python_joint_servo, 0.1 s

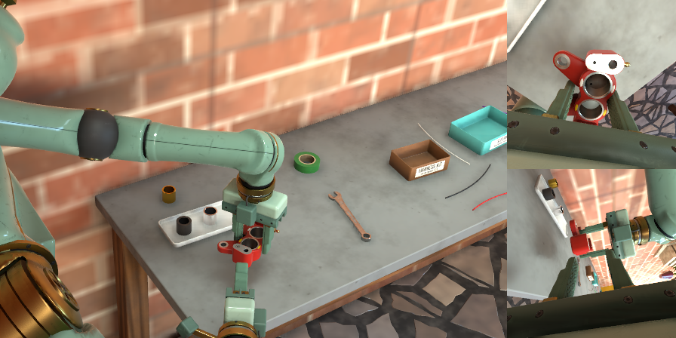R joints 33 42 -66 99 -138 -18 -81, 477 -51 123, 57 82 1, 0 -1 100, 42. L joints 68 3 -62 56 90 -114 -67, 567 48 96, 1 0 -100, 51 -86 1, 48. Torso joints 356. Camera -76 -835 1071, 47 65 -59, 83 -55 6
right.servo_j([0.570, 0.729, -1.160, 1.728, -2.404, -0.312, -1.419])
right.gripper.move(0.042)
left.servo_j([1.195, 0.056, -1.086, 0.976, 1.568, -1.989, -1.169])
left.gripper.move(0.048)
torso.move(0.356)

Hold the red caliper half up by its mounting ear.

right.servo_j([0.596, 0.676, -1.161, 1.693, -2.408, -0.280, -1.433])
left.servo_j([1.235, 0.038, -1.072, 0.938, 1.596, -2.023, -0.943])
left.gripper.move(0.008)
